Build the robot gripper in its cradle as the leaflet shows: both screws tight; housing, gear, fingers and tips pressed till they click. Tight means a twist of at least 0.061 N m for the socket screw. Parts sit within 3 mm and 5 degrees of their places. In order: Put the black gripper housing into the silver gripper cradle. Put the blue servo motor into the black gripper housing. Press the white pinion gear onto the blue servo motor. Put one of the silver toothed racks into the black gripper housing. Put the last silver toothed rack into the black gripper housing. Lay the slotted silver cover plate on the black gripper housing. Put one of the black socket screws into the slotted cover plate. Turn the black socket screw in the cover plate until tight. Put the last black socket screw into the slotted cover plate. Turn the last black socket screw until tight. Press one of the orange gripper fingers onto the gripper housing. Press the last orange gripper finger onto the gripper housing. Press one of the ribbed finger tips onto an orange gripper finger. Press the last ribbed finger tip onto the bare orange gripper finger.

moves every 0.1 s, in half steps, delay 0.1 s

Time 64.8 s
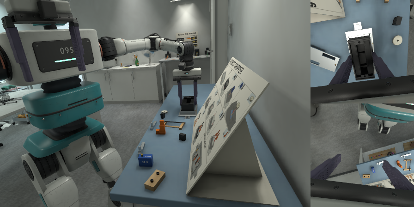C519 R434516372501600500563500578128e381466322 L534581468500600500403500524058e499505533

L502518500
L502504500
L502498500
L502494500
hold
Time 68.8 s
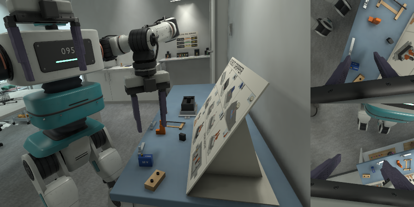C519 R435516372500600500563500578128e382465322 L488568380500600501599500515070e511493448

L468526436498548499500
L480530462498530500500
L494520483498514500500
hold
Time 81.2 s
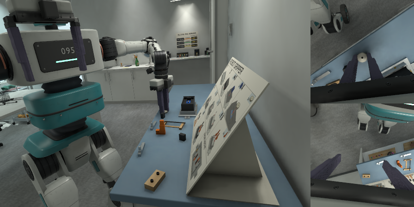C519 R435516372500600500563500578128e381466322 L504587468500600500564500577028e491507541

L502470500500496500500
L508446500500484500500
L521428501500472500500
L542430502500464500500
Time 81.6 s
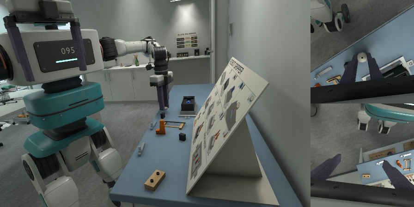C519 R435516372500600500563500578128e381466322 L505581468500600500560500580028e490507542

L562444501500460502500
L579466502500458502500
L587486502502460500500
L589502503501464498500
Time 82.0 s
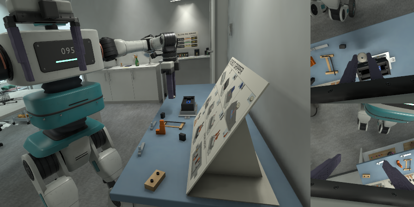C519 R435516372500600500563500578128e381466322 L517568468499600500533501594028e493506539

L585510502500468498500
L556518503500480498500
L523522503
L504514501
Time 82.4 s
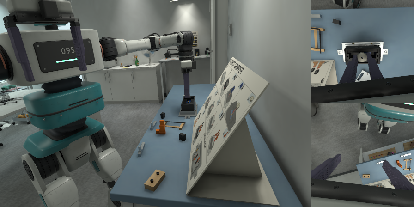C519 R435516372500600500563500578128e381466322 L534570468499600500511500599028e498504534

L500504500500500498500
hold
hold
L500504500500498500500
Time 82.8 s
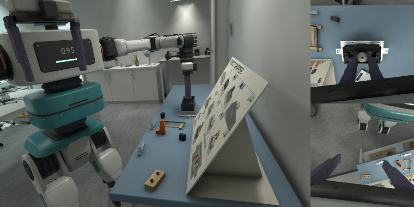C519 R435516372500600500563500578128e381466322 L534572468500600500511500599028e498505534

L500506500
L500508500
L500508498
L500508500
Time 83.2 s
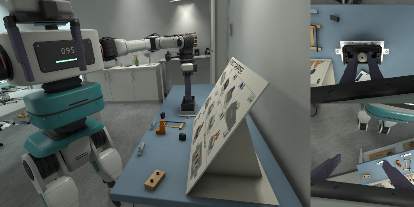C519 R435516372500600500563500578128e381466322 L535573468500600500510500600028e498505534

L500508500
L500506500
L500506500
L500506500
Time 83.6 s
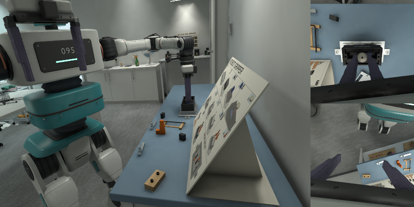C519 R435516372500600500563500578128e381466322 L535575468500600500510500600028e498505534

L500506500
hold
hold
L500506498
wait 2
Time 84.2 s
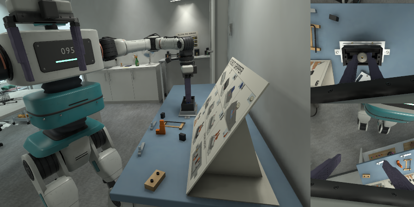C519 R435516372500600500563500578128e381466322 L534575468500600500510500600028e498505534

L502506501
L500506502
hold
L499506502
L498506500
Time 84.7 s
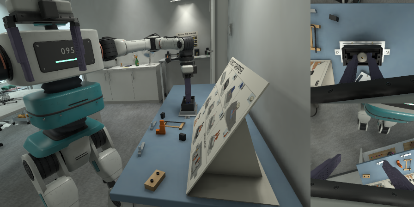C519 R435516372500600500563500578128e381466322 L534575468500600500510500600028e498505534

L500502498
hold
hold
hold
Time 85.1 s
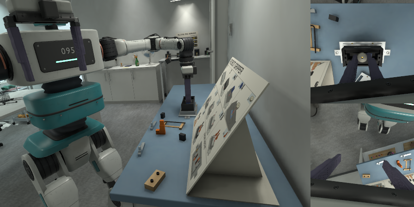C519 R435516372500600500563500578128e381466322 L534576468500600500510500600028e498505534

hold
L502506501
L500514502
L500518500
L500524500
hold
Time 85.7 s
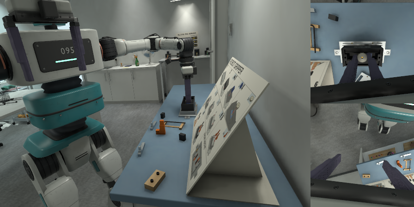C519 R435516372500600500563500578128e381466322 L534577468501600500510500600028e498505534

hold
L499522502500500502500
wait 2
L499514502
L499506502
L498502500
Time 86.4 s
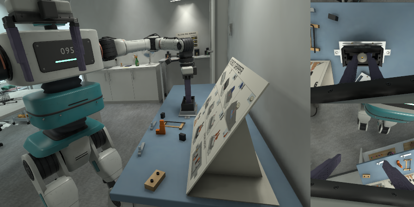C519 R435516372500600500563500578128e381466322 L535577468501600500510500600028e498505534

L500500500
hold
hold
L500500500500500500513
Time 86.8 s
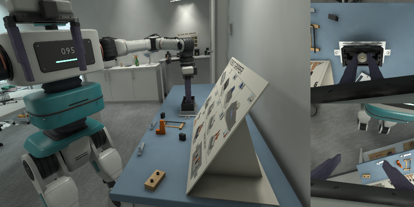C519 R435516372500600500563500578128e381466322 L535577468500600500510500600028e499505534

hold
hold
hold
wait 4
L498488500
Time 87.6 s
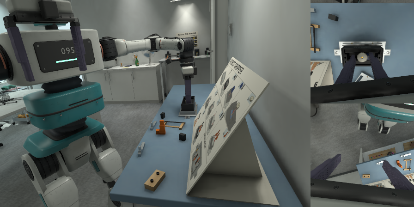C519 R435516372500600500563500578128e381466322 L535577468500600500510500600041e499505534

L497474495500502500500
L484466475500510500500
L469462450500522500500
L456470428500532500500
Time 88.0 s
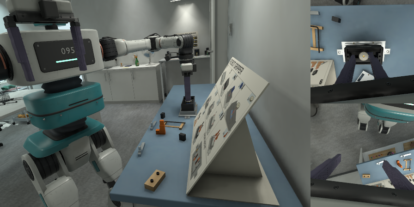C519 R435516372500600500563500578128e381466322 L533572466500600500513500599041e499504533

L449482416500538500500
L444492413500542502500e544480436
L443496411500546502500
L445498410500550500500
